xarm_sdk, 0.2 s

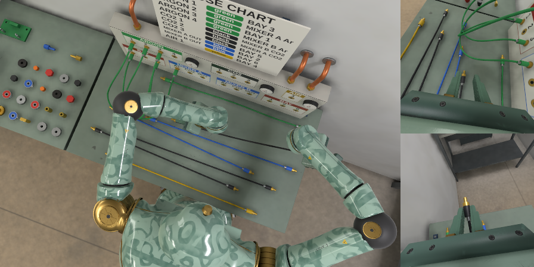R 475 -341 1038, 0 -64 -77, -100 -1 0, 15. L 462 189 932, -1 65 -76, 100 1 -1, 28. Base. Camera 254 35 2072, 15 5 -99, 35 -94 0
right.set_servo_cartesian([475.3, -341.2, 1037.9, 179.7, -40.1, -89.2])
right.set_gripper_position(112)
left.set_servo_cartesian([462.2, 188.9, 931.8, -179.4, -40.5, 90.1])
left.set_gripper_position(213)
base.move(0.0, 0.0, 0.0)

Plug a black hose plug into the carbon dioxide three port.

right.set_servo_cartesian([475.3, -341.1, 1038.5, 179.7, -40.1, -89.2])
right.set_gripper_position(0)
left.set_servo_cartesian([462.3, 188.9, 894.2, -179.6, -40.3, 90.0])
base.move(0.0, -0.2, 0.0)
